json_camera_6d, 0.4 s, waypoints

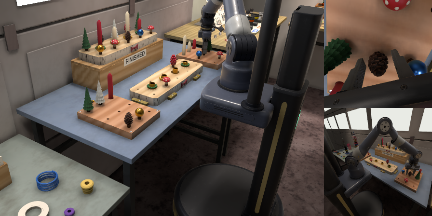R 253 -346 1883, -4 87 49, -2 49 -87, 50. Base. Camera 680, 4 -87 -49
{"arm": {"position": [0.253, -0.346, 1.883], "rotation": [0.999, 0.042, 0.004, -0.017, 0.486, -0.874], "gripper": 0.050}, "base": [0.000, 0.000, 0.000]}

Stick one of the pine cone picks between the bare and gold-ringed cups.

{"arm": {"position": [0.253, -0.346, 1.884], "rotation": [0.999, 0.042, 0.004, -0.017, 0.486, -0.874], "gripper": 0.048}, "base": [0.000, 0.000, 0.000]}
